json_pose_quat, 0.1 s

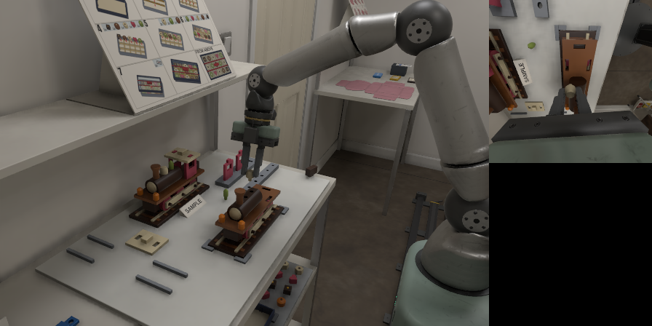R 540 40 154, -3 26 -97, -99 -11 0, 21. Base. Camera 165 837 591, 40 -81 -43, -89 -46 4
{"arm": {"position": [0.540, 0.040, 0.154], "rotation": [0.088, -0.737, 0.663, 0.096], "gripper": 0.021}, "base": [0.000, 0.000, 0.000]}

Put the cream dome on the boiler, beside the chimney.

{"arm": {"position": [0.526, 0.081, 0.155], "rotation": [0.083, -0.767, 0.628, 0.103], "gripper": 0.015}}
